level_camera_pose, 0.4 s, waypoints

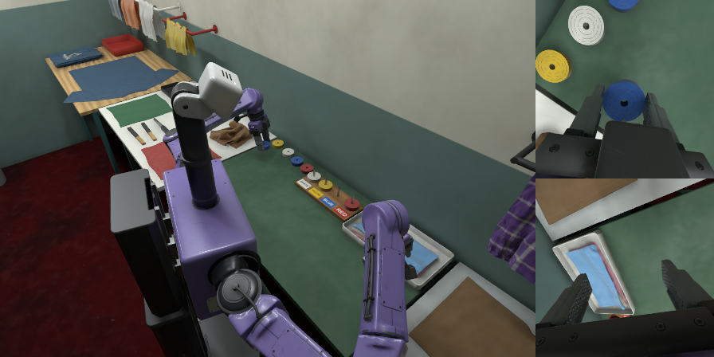R 281 703 519, 28 94 20, -85 34 -41, 93. L -42 803 1226, 19 98 -8, -40 1 -92, 53. Base. Camera 887, -2 63 78, 100 3 0
R570676380528594520415534459093 L490701556519598492460501408053 B500500500

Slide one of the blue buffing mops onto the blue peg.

L522694525519598492460500408053
